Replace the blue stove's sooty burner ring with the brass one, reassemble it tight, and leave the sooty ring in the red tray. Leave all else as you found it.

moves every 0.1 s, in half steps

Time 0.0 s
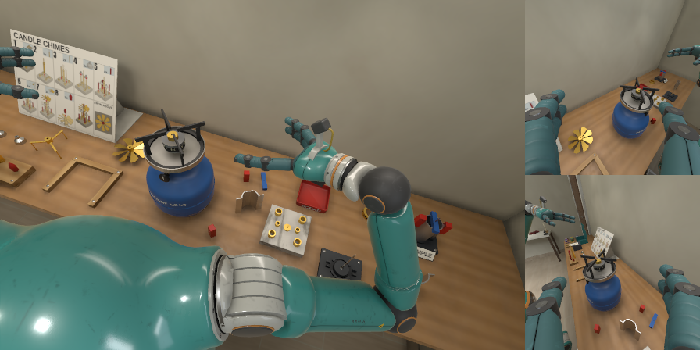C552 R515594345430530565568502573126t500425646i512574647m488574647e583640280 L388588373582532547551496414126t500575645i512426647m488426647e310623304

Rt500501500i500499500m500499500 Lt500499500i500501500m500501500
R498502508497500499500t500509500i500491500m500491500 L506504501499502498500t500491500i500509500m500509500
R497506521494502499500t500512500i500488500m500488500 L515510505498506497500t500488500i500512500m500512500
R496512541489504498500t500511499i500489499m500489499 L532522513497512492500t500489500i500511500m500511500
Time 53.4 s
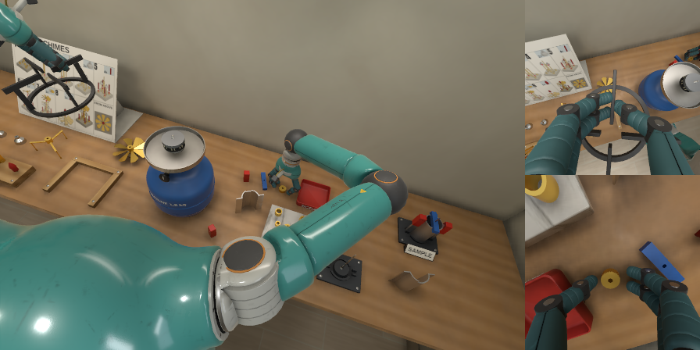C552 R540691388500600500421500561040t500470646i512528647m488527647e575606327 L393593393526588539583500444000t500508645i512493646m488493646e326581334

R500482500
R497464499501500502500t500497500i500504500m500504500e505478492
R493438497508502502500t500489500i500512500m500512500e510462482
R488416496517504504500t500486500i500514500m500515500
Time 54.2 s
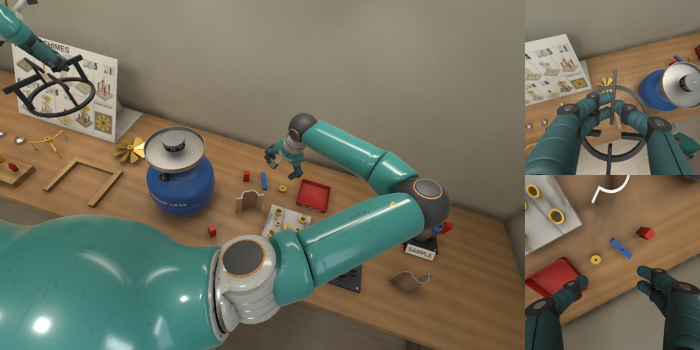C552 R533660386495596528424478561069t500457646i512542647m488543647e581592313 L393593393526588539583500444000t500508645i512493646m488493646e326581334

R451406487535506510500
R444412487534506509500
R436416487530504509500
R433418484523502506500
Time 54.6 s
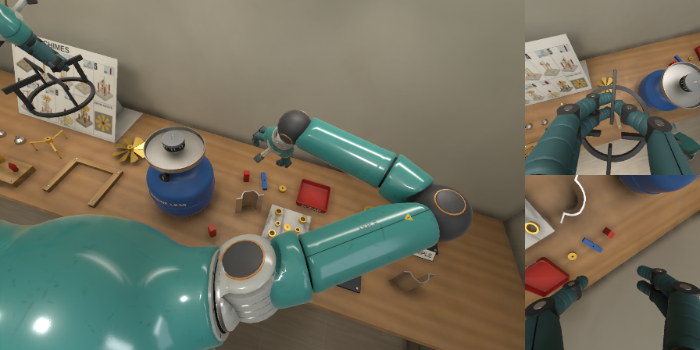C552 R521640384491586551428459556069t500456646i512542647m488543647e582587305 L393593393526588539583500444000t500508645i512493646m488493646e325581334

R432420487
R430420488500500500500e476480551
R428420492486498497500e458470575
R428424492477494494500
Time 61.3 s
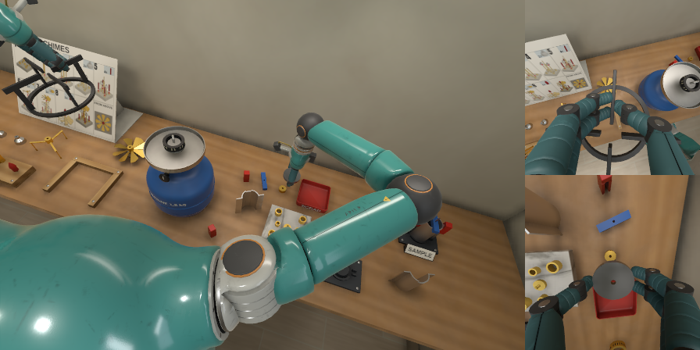C552 R545671385501600506528494596050t500466645i512533646m488533646e579595317 L393593393526588539583500444000t500508645i512493646m488493646e326581334

R514536503487512502500
R507516500
hold
hold
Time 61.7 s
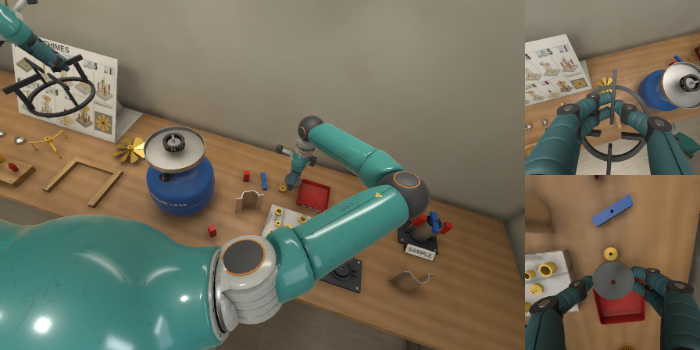C552 R547676385500600500533500594050t500466645i512533646m488533646e578597320 L393593393526588539583500444000t500508645i512493646m488493646e326581334

R500498500500500500500
hold
R496502501
R491510501
R483526504
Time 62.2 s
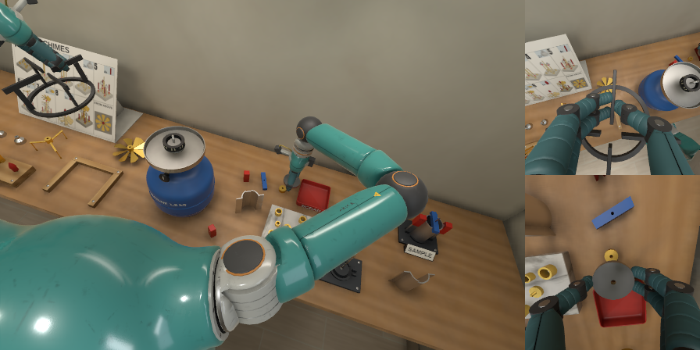C552 R546678385500600500533500594050t500466645i512533646m488533646e578598321 L393593393526588539583500444000t500508645i512493646m488493646e326581334

R473540506
R470544505
R481540503 Li500528483m500532477
R489532502
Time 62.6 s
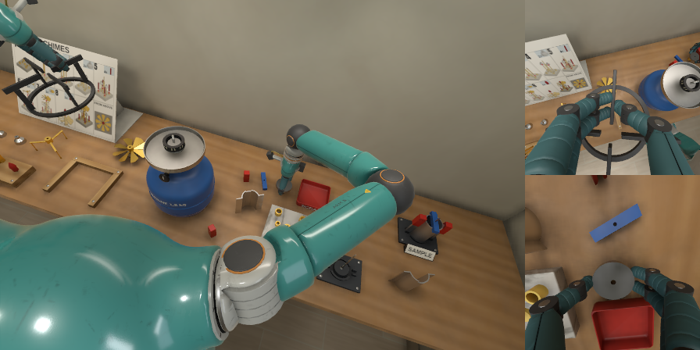C552 R541686387500600500533500594050t500466645i512533646m488533646e576603325 L393593393526588539583500444000t500508645i512493646m488493646e326581334

R496526501e495506508
R500516500t500507499i500495499m500495499
R500506500t500501500i500499500m500499500
R500500500500502500500t500498500i500502500m500501500
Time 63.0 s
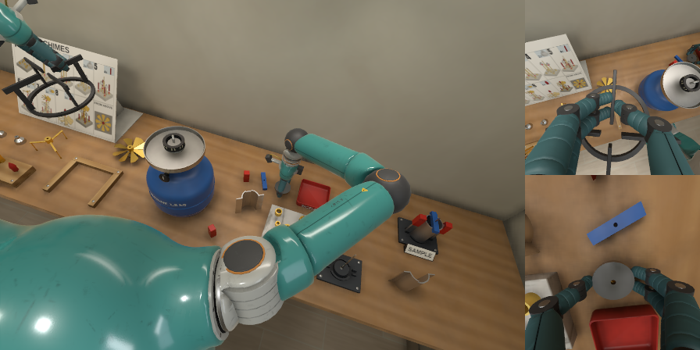C552 R540690387500600500534500594052t500465645i512534647m488534646e575604326 L393593393526588539583500444000t500508645i512493646m488493646e326582335

Rt500497500i500503500m500503500
Rt500497500i500504500m500504500
Rt500493500i500507500m500508500
Ri500507500
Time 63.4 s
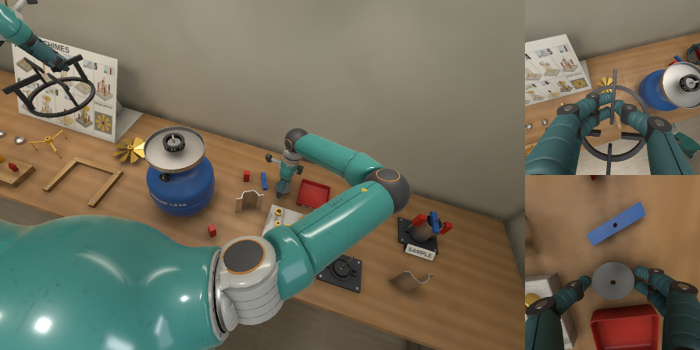C552 R540690387500600500534500594063t500459646i512540647m488540647e575604326 L393593393526588539583500444000t500508645i512493646m488493646e326582334

Rt500495500
hold
R502490499i500501500
R501470497
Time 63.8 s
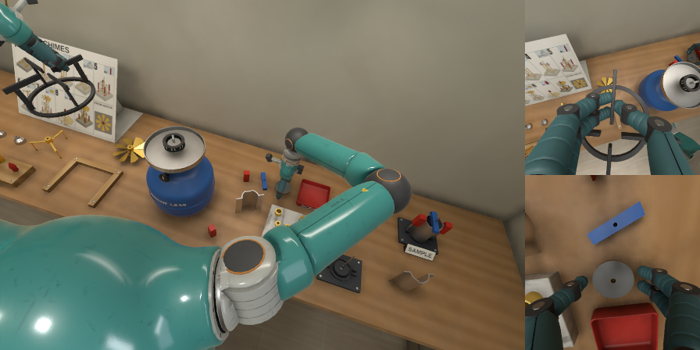C552 R540688387500600500534500594069t500456645i512543647m488543646e575604326 L393593393526588539583500444000t500508645i512493646m488493646e326582334

R496444498507502503500t500501500i500499500m500499500
R486422497516506506500
R481410493523512509500
R476404492528514510500
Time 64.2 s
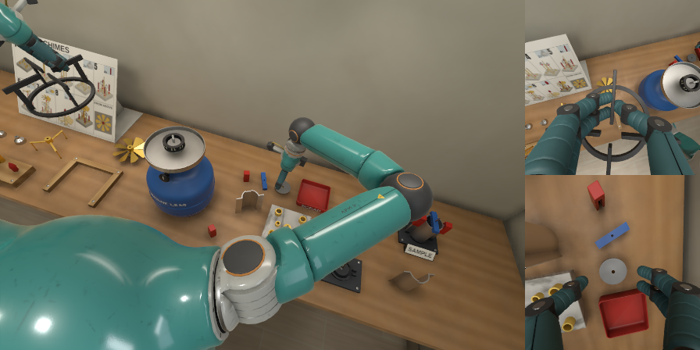C552 R537671386496599513540489591068t500457646i512542647m488542646e579597319 L393593393526588539583500444000t500508645i512493646m488493646e326582334

R470406491532516513500
R465410490532516513500
R456412488532516513500
R449416488532514513500
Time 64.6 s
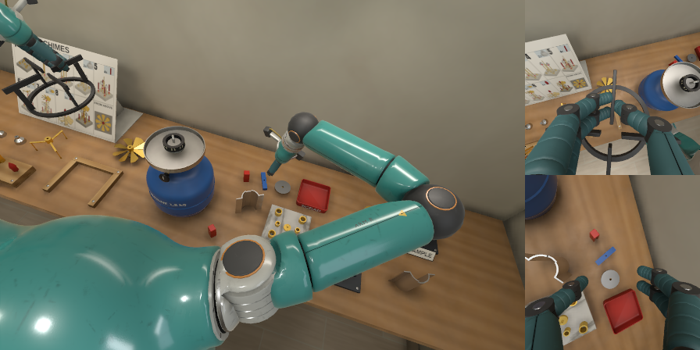C552 R529651385491592538552471580068t500457646i512542647m488542646e582589307 L393593393526588539583500444000t500508645i512493646m488493646e326582334

R444420487530514514500e501472473
R441424486528514513500
R435424488522512512500
R435424488510508512500
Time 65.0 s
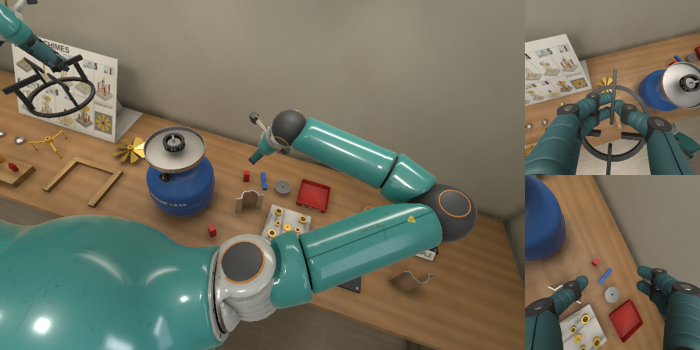C552 R515634382488582556562462569068t500457646i512542647m488542646e582585304 L393593393526588539583500444000t500508645i512493646m488493646e326581334

R433422489500504512500
R431422490493502512500
R424430490486500511500
R419446489483498511500e460476567
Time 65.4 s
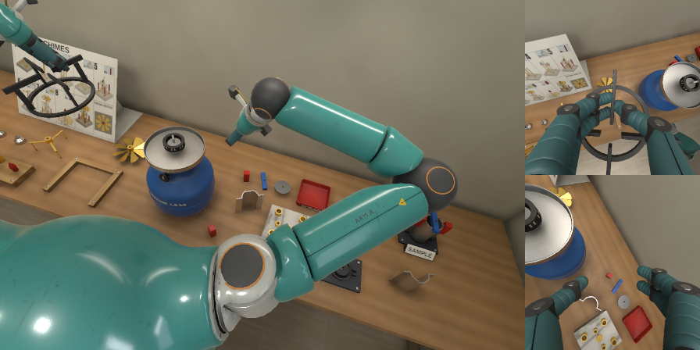C552 R499619380481584551566472570068t500457646i512542647m488542646e577581315 L393593393526588539583500444000t500508645i512493646m488493646e326581334

R411464488483498511500
R405482486484498513500
R398496483484498513500
R394504483483498511500
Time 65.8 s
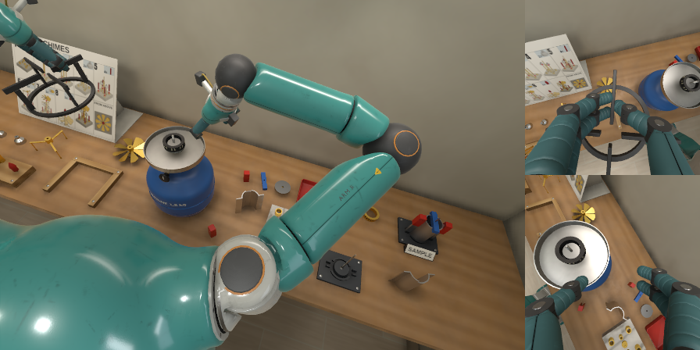C552 R481615377474587541567485573068t500457646i512542647m488542646e566578331 L393593393526588539583500444000t500508645i512493646m488493646e326582334

R396506484485498510500
R404506484486498511500e435492554
R423504488489500509500
R447504492493500507500
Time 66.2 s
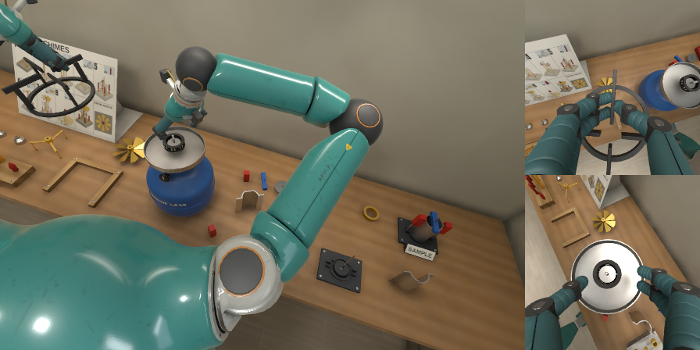C552 R459617374468589531567498574068t500457646i512542647m488542646e552576343 L393593393526588539583500444000t500508645i512493646m488493646e326581334

R471504495496498505500
hold
hold
hold
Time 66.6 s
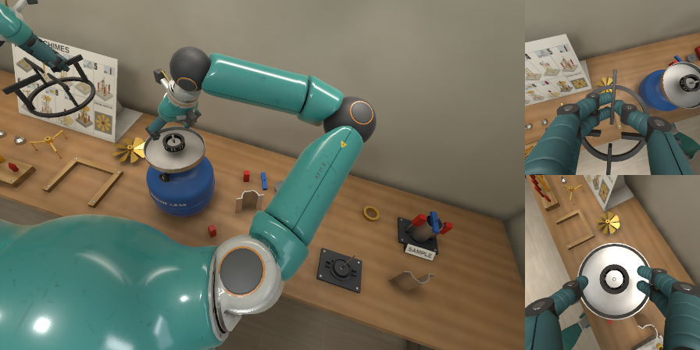C552 R456617374466589530566500575068t500457646i512542647m488542646e549577345 L393593393526588539583500444000t500508645i512493646m488493646e326581334

hold
R501514502
R501530502t500504500i500497500m500497500
R501544502500502500500t500502500i500498500m500498500
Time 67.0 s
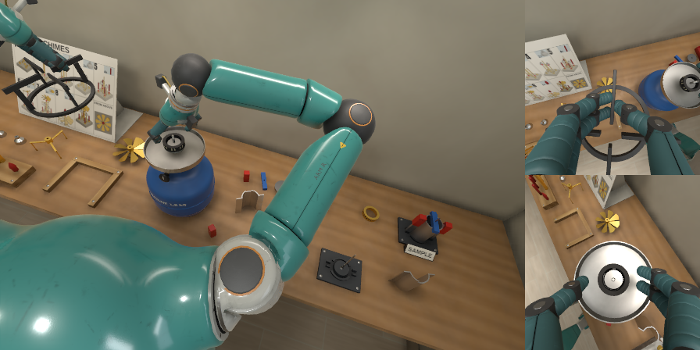C552 R457621374466589530566500575065t500459646i512541647m488541646e550579346 L393593393526588539583500444000t500508645i512493646m488493646e326581334

R500548500t500504500i500496500m500496500
R500542500t500503500
R500530500t500505500i500495500m500495500
R500514500t500505500i500495500m500495500
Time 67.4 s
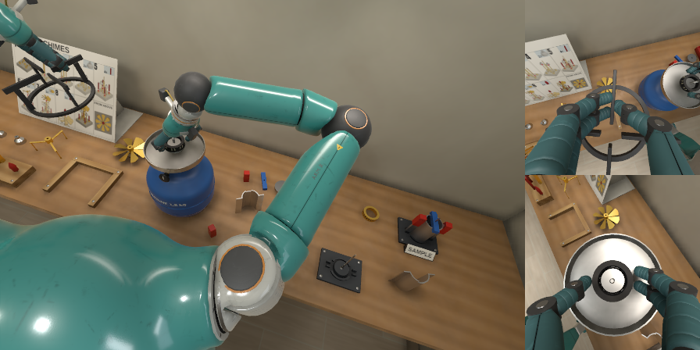C552 R457629374466589530567500574057t500463646i512537647m488537647e550583347 L393593393526588539583500444000t500508645i512493646m488493646e326581334

Rt500505500i500495500m500495500
Rt500505500i500495500m500495500
Rt500500499i500495500m500495500
Rt500502500i500499500m500499500
Rt500507499i500496499m500496499
Rt500514498i500493499m500493499
Rt500515497i500491498m500490498
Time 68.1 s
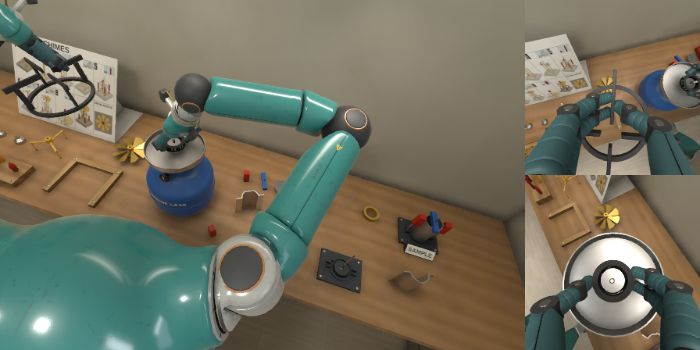C552 R457629374466589530567500574049t500467646i512533647m488533647e550583347 L393593393526588539583500444000t500508645i512493646m488493646e326581334

Ri500490498
R500488500t500514497i500489498m500488498
R500474500
R500448500
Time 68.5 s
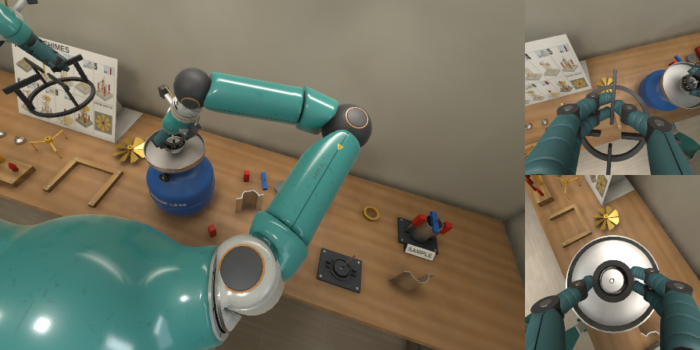C552 R457626374466589530567500574049t500467646i512532647m488533647e550582347 L393593393526588539583500444000t500508645i512493646m488493646e326581334

R504428499e498462487
R527432501503504498500
R554454503507506496500
R583478506508510495500
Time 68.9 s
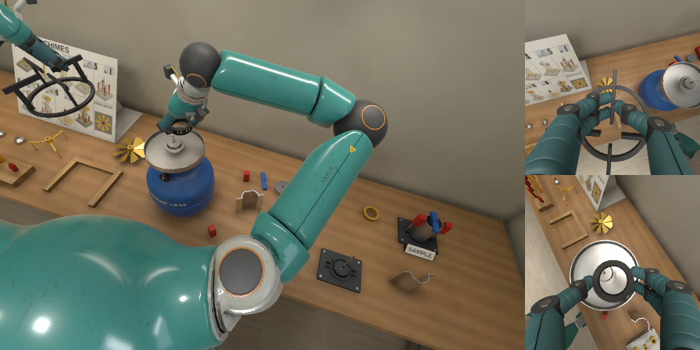C552 R464613375469589534569496572049t500467646i512532647m488533647e553576342 L393593393526588539583500444000t500508645i512493646m488493646e326581334

R598496508510512493500
R605504508512514492500
R605506508512514492500
R604512509510514493500e561508422
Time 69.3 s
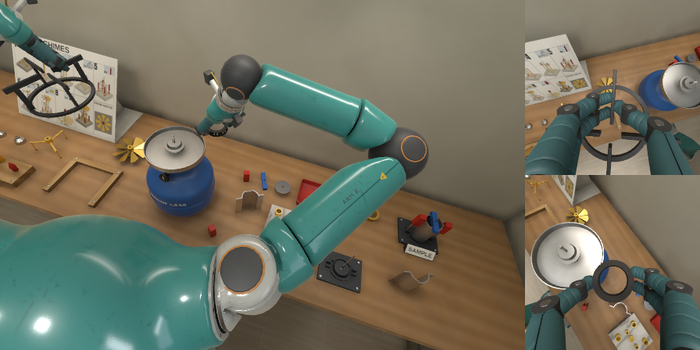C552 R487614377477587544576487564049t500467646i512532647m488533647e568578328 L393593393526588539583500444000t500508645i512493646m488493646e326581334

R603518507510514493500e556508418
R597528506512514492500
R594536508512514492500
R591546508512514492500
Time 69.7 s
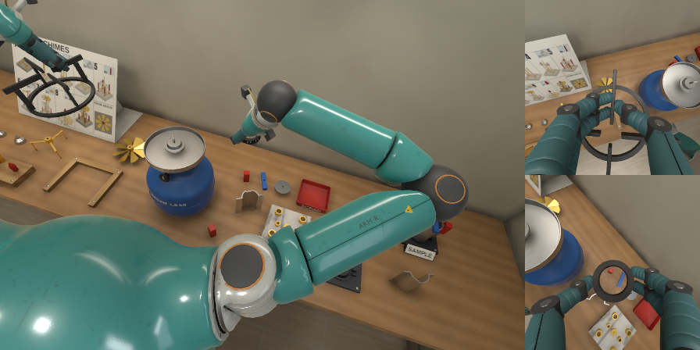C552 R509621379487584553581478554049t500467646i512532647m488533647e579581310 L393593393526588539583500444000t500508645i512493646m488493646e325581334

R590552506510512493500
R589558504507512496500
R590558506504512495500
R588558507499508498500
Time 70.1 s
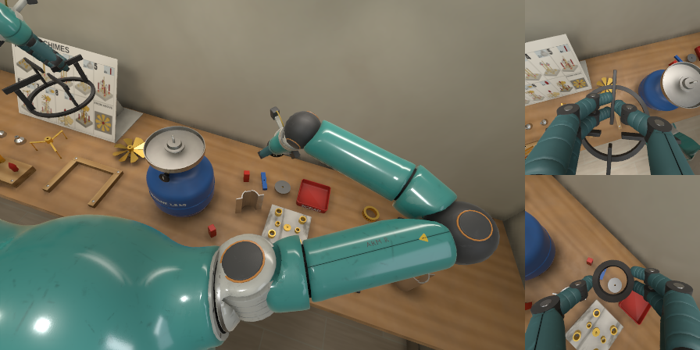C552 R526632380494582558584473547049t500467646i512532647m488533647e584583295 L393593393526588539583500444000t500508645i512493646m488493646e325581334

R590558506494506502500 Lt500467478m500532478
R591558505491506504500
R591558505487504506500
R588558507484502508500
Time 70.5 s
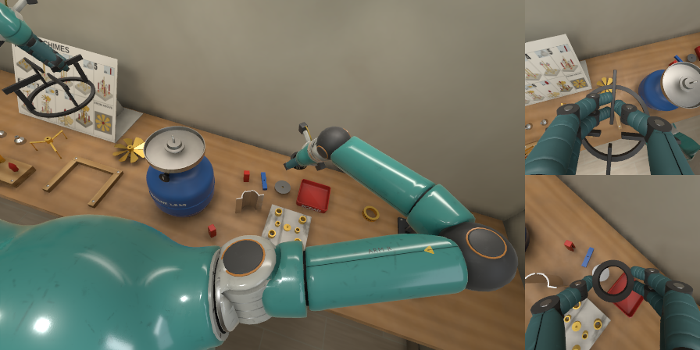C552 R548647381493586551587480546049t500467646i512532647m488533647e585582285 L393593393526588539583500444000t500508645i512493646m488493646e325581334

R585562507481502508500
R577570505479502509500
R564578504479502509500
R553582504483502506500
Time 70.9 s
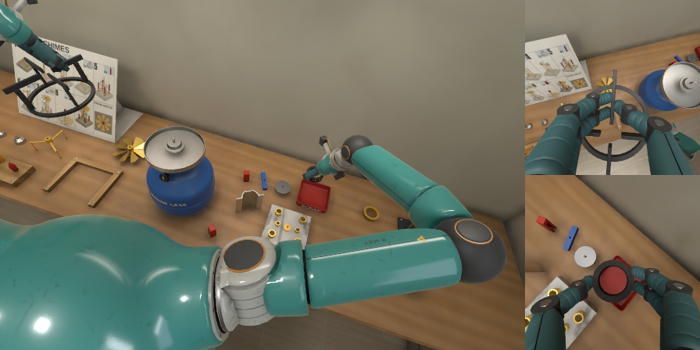C552 R563663381487592537588493547049t500467646i512532647m488533647e585585289 L393593393526588539583500444000t500508645i512493646m488493646e326581334

R540580503484502505500
R524558501489500505500
R514538500492500503500
R507516500
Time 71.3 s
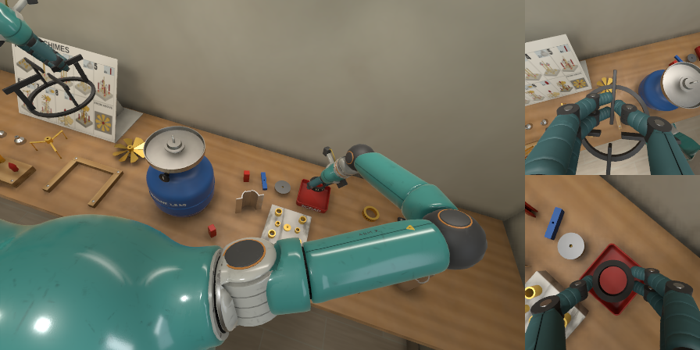C552 R568675381484594530588500547049t500467646i512532647m488533647e586590295 L393593393526588539583500444000t500508645i512493646m488493646e326581334

hold
hold
hold
hold
R497510499
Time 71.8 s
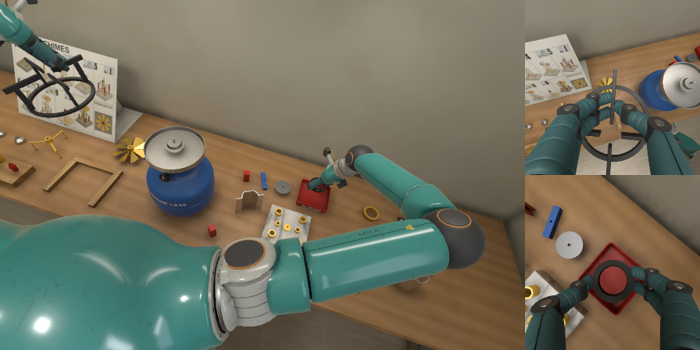C552 R568675381484594530588500547049t500467646i512532647m488533647e586590295 L393593393526588539583500444000t500508645i512493646m488493646e326581334

R497526499
R496540501
R497544499e498510518
R499542498e498510518
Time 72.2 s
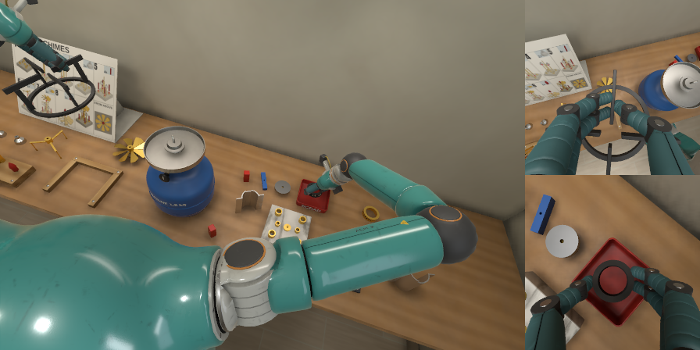C552 R568684381484594530588500547049t500467646i512532647m488533647e585592298 L393593393526588539583500444000t500508645i512493646m488493646e326581334

R498534501e498510516
R501528497
R502522499t500511498i500492499m500491499
R500514500t500504500i500497500m500497500
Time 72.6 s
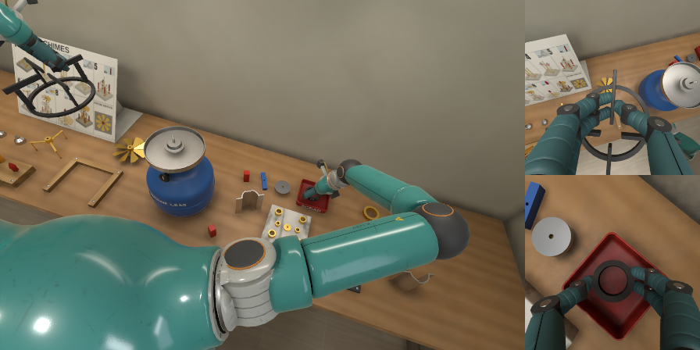C552 R567689381484594530588500547049t500467646i512533647m488533647e585594301 L393593393526588539583500444000t500508645i512493646m488493646e326581334

R500504500499502503500t500499500i500501500m500501500
Rt500498500i500502500m500502500
Rt500497500i500503500m500503500
Rt500496500i500504500m500505500
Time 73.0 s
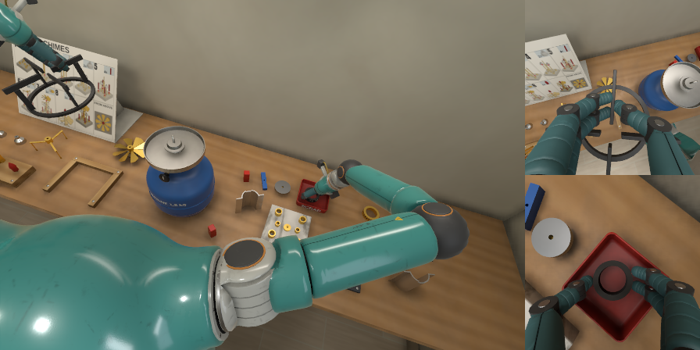C552 R567689381484594530589501546054t500464646i512535647m488535646e585594301 L393593393526588539583500444000t500508645i512493646m488493646e326581334

Rt500496500i500504500m500506500
Rm500506500
hold
R500498500m500504501
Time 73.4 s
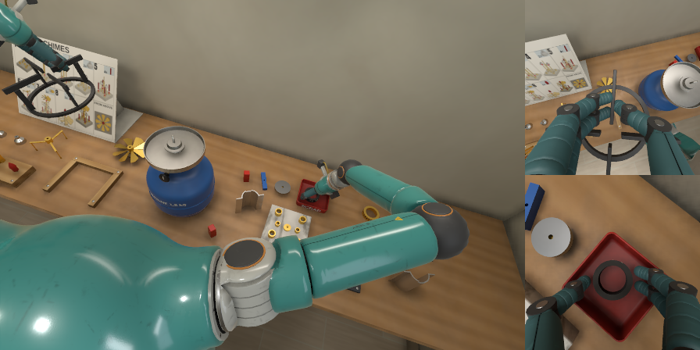C552 R567689381484594530589501546061t500460646i512538647m488539646e585594301 L393593393526588539583500444000t500508645i512493646m488493646e326581334

R500488500
R500472500m500502500
R502450499502502499500m500498500
R503430498502504496500t500496500i500505500m500501500
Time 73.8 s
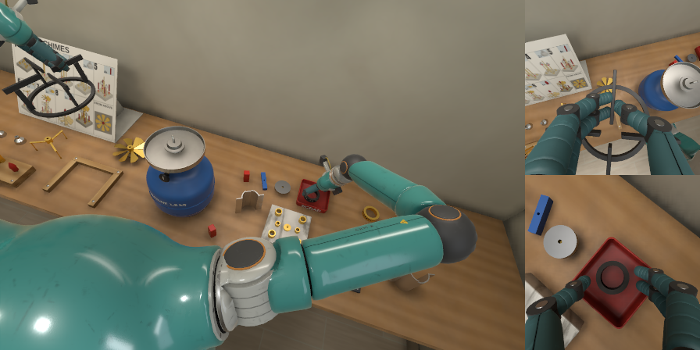C552 R568682381485594531589500545062t500460646i512538647m488541647e585592298 L393593393526588539583500444000t500508645i512493646m488493646e326581334

R511418495509512492500
R519414492514520489500
R525416491517526486500
R530424488516528485500
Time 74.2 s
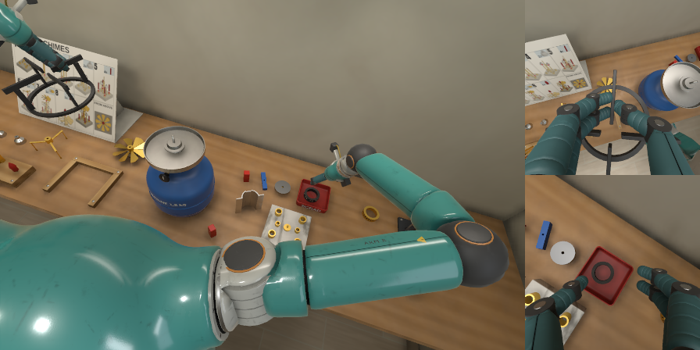C552 R572665380497591540594489533069t500457646i512543647m488542647e585585287 L393593393526588539583500444000t500508645i512493646m488493646e326581334

R542440487516528485500
R557458485519528485500
R571478480517528486500e495490456
R580492477514528489500
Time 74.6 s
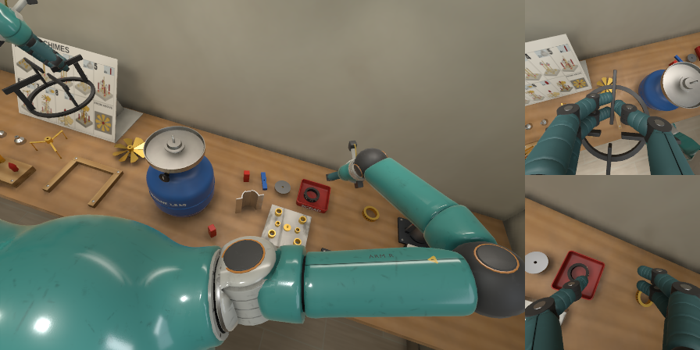C552 R586655376519584551596474507069t500457646i512543647m488542647e584581277 L393593393526588539583500444000t500508645i512493646m488493646e326581334

R583500477507526493500
R586500478500526500500
R585502480492526510500
R583504482487524516500
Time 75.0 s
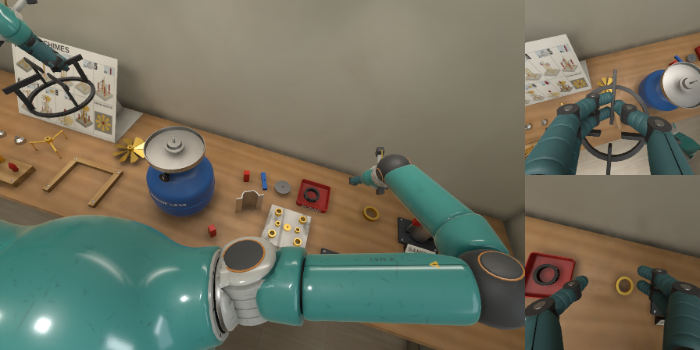C552 R605656371526585545597477489069t500457646i512543647m488542647e583580274 L393593393526588539583500444000t500508645i512493646m488493646e326582334

R576516484483524521500
R563530487481522522500
R549550492481522522500
R539564494483524521500
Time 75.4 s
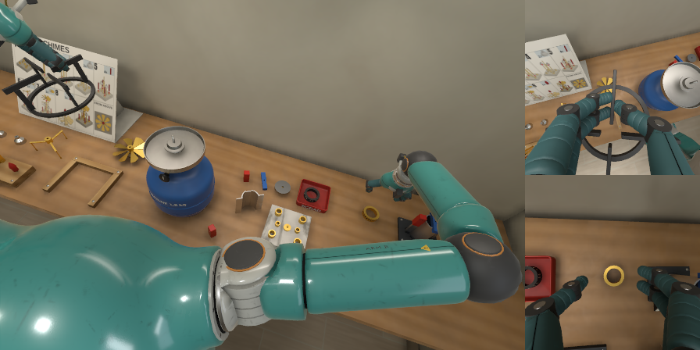C552 R617664368517594529596491474069t500457646i512543647m488542647e585584282 L393593393526588539583500444000t500508645i512493646m488493646e326582334

R532574494481524519500
R527572494483522518500
R519556497488516515500
R512536497492510510500
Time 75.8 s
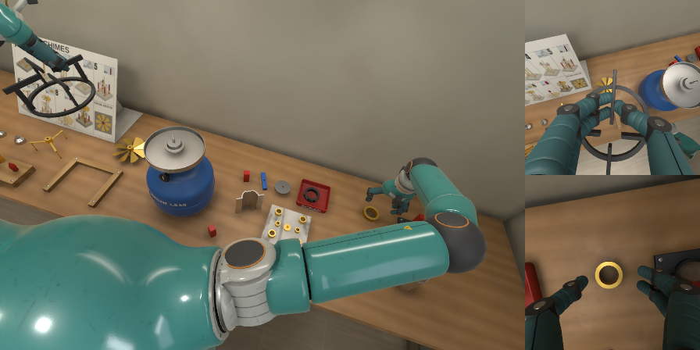C552 R622677367507598517592500462069t500457646i512543647m488542647e586591294 L393593393526588539583500444000t500508645i512493646m488493646e326582334

R506516498
R502504499
hold
hold
R494510499t500502500i500497500m500498500
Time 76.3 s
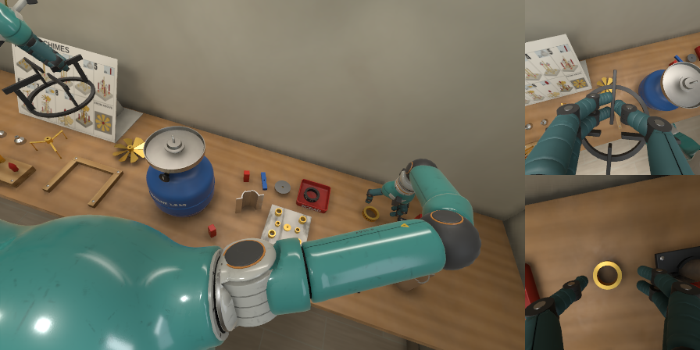C552 R622679367507598516592500461069t500457646i512543647m488542647e586592296 L393593393526588539583500444000t500508645i512493646m488493646e326582334

R487522499t500504500
R486532497t500502500
R487536499500498500500t500504499i500496499m500496499
R492536498t500500499i500499500m500499500e498506516
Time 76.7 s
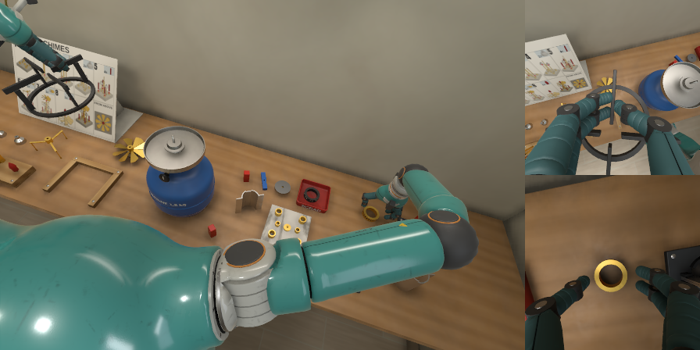C552 R619685366507598516592500461063t500460646i512540647m488540647e586594297 L393593393526588539583500444000t500508645i512493646m488493646e326582334

R497532499t500504500i500496500m500496500
R500524500t500505500i500495500m500495500
R501522497
Rt500505500i500495500m500495500
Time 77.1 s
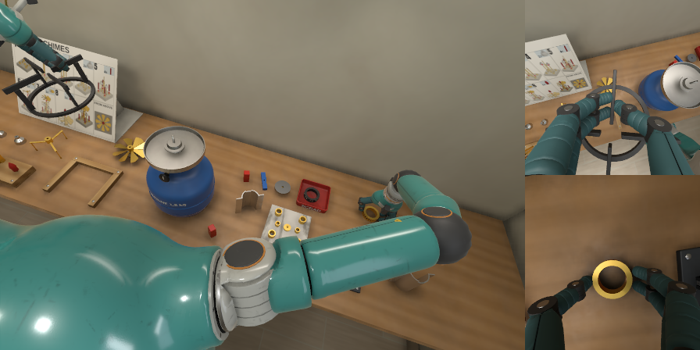C552 R619691366506598516592500461054t500464645i512535646m488535647e586595299 L393593393526588539583500444000t500508645i512493646m488493646e326582334

Rt500499500i500495500m500495500
Rt500499500i500500501m500495500
Ri500501500m500495500
Rm500495500
Rm500495500
Rt500504500i500497500m500498500
Rt500509499i500493499m500494499
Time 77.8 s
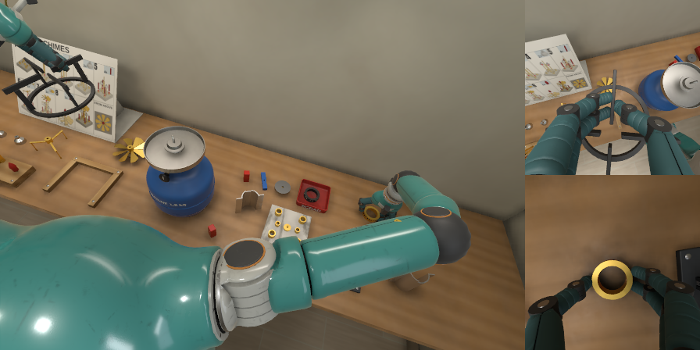C552 R619691366507598516592500461051t500465646i512533647m488532647e586595299 L393593393526588539583500444000t500508645i512493646m488493646e326582334

Rt500513497i500489498m500490498
R498490501t500513497m500489498
R498474501t500513497i500488498m500487498
R500450500502500499500
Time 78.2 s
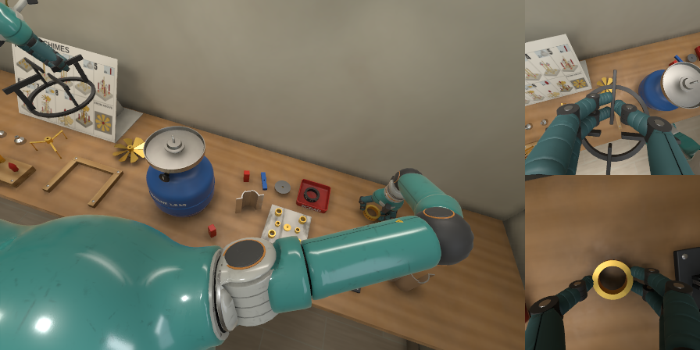C552 R619687366507598516592500462048t500466645i512532647m488531647e586594298 L393593393526588539583500444000t500508645i512493646m488493646e326582334

R496432498503498498500
R486416500509490492500i500489498m500489497
R474406500513484487500
R462402501518480484500
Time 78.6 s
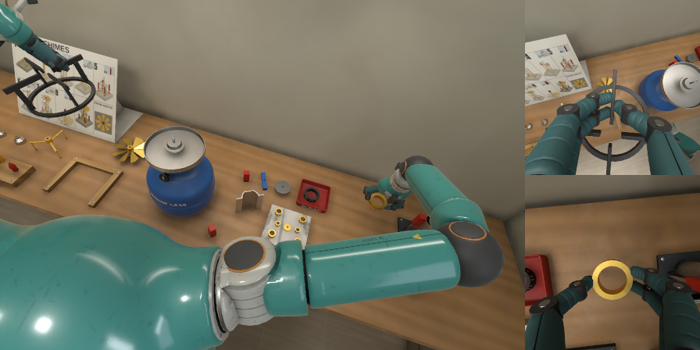C552 R615669366513596524595495469048t500466645i512532647m488531646e586587288 L393593393526588539583500444000t500508645i512493646m488493646e326582335

R454408499518478484500
R441420500518478484500
R428432504518480484500
R412446505520478482500
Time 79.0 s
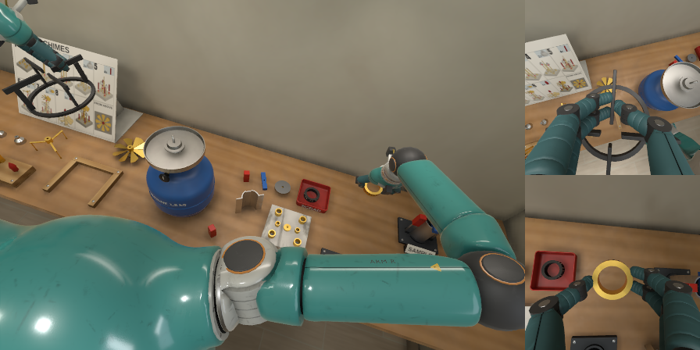C552 R602652367521590540597485483048t500466645i512532647m488531646e583580274 L393593393526588539583500444000t500508645i512493646m488493646e326582335

R402458504518478484500
R399464506516478485500e495496474
R398464509513478487500
R398464512511476491500
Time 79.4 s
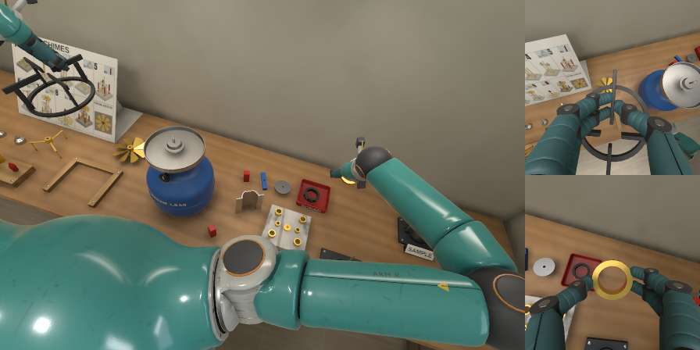C552 R580644370523582553597475497048t500466645i512532647m488531646e582578268 L393593393526588539583500444000t500508645i512493646m488493646e326581334

R398466512508476495500
R400464515506476498500
R401462517504476499500
R402462518502476499500
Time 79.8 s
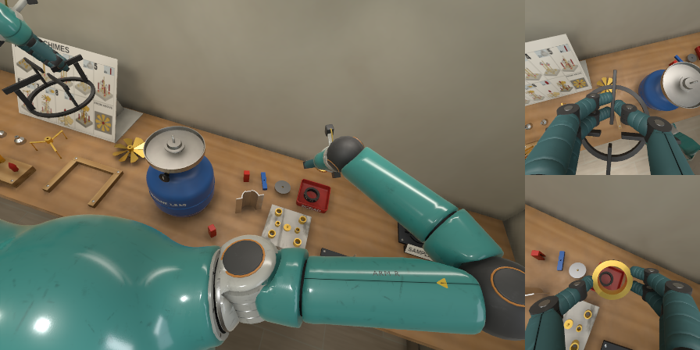C552 R558636374515579560595472513048t500466645i512532647m488531646e583579271 L393593393526588539583500444000t500508645i512493646m488493646e326581334

R403462520500476500500
R402462518498474501500
R402462514497474502500
R401462509492476503500
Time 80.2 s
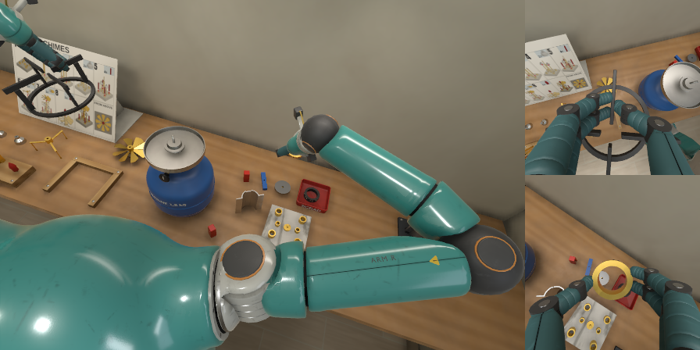C552 R537628377503580560591473531048t500466645i512532647m488531646e584581284 L393593393526588539583500444000t500508645i512493646m488493646e326581334

R402462507488476500500
R400462503487476499500
R400464501484478498500e472496604
R398466497482478498500e462488606
